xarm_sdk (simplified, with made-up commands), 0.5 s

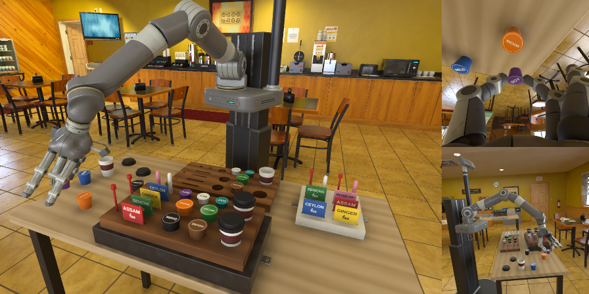R 807 -28 105, 26 -31 -91, 78 62 1, 30, tips 0 -28 175, 30 106 171, 0 26 178, -30 109 170. Base. Camera 1004 789 478, -70 -62 -36, -67 74 1
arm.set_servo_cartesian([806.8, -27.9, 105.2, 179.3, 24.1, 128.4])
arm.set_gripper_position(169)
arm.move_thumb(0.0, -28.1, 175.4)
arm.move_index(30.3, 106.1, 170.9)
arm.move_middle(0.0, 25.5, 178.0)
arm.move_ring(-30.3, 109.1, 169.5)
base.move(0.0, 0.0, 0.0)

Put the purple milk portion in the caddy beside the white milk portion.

arm.set_servo_cartesian([676.6, 30.2, 104.4, 179.8, 24.1, 86.9])
arm.set_gripper_position(86)
arm.move_thumb(0.0, -24.6, 174.6)
arm.move_index(30.3, 105.6, 171.3)
arm.move_middle(0.0, 20.2, 176.1)
arm.move_ring(-30.3, 113.5, 166.2)
base.move(-0.1, 0.0, 0.0)
